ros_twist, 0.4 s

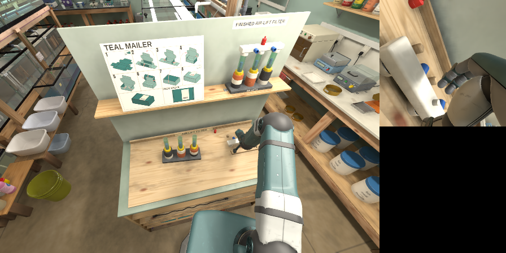R 709 -21 942, 33 -38 -86, 87 48 12, 53, tips 15 12 124, 21 81 125, 4 81 125. Base. Head 14 49. Camera 16 191 1808, 63 15 -76, 23 -97 0

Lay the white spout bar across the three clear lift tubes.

twist: {linear: {x: 0.009, y: -0.001, z: -0.041}, angular: {x: 0.00, y: 0.00, z: 0.00}}
gripper: {position: 0.054}
thumb: {thumb_x: 0.000, thumb_y: 0.000, thumb_z: 0.000}
index: {index_x: 0.000, index_y: 0.000, index_z: 0.000}
middle: {middle_x: 0.000, middle_y: 0.000, middle_z: 0.000}
cmd_vel: {linear: {x: 0.000, y: 0.000}, angular: {z: 0.000}}
head: {pan: 0.00, tilt: 0.00}
